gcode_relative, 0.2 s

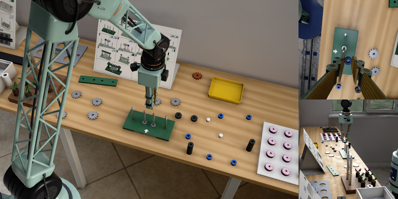R 550 -239 155, 2 2 -100, 100 0 2, 21. Base. Camera -313 -502 1265, 61 19 -77, 31 -95 1

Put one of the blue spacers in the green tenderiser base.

G91 G1 X-13.0 Y-12.5 Z-4.0 A0.0 B0.0 C0.0 S11.0
